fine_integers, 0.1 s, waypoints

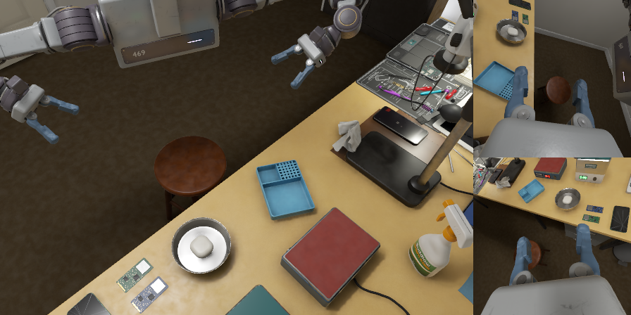R 327 -291 1072, 47 67 -58, 82 -57 1, 72. L 342 231 1073, 6 -85 -52, -97 -17 16, 72. Base. Camera 956 -123 1662, -56 21 -80, 35 94 0
32672,-29131,107167,-21810,-11572,-11396,7200,34200,23076,107272,17778,-13694,8349,7200,0,0,0

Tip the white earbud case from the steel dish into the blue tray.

32597,-29108,107130,-21812,-11577,-11366,7200,34096,23103,107253,17791,-13679,8365,7200,1513,395,-829
